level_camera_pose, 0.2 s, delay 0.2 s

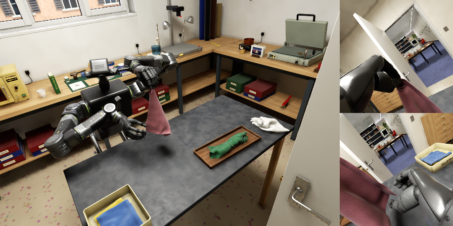R -181 628 838, 93 37 2, 2 0 -100, 40, tips 15 20 124, 21 74 126, 4 75 126, -13 75 122, -27 77 109. L -125 411 872, 42 71 -57, -42 70 57, 0, tips 13 -43 123, 17 -55 125, 3 -53 124, -12 -50 121, -28 -51 109. Base. Camera 823, -4 54 84, 100 8 0
R455657459593537502502500400040t500500500i500500500m500500500r500500500l500500500 L469603468542571443458570557000t500500500i500500500m500500500r500500500l500500500 B500500500

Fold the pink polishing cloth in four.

R460657459593537502502500400040m500500499 Lt506471484i503519492m501507496r500499500
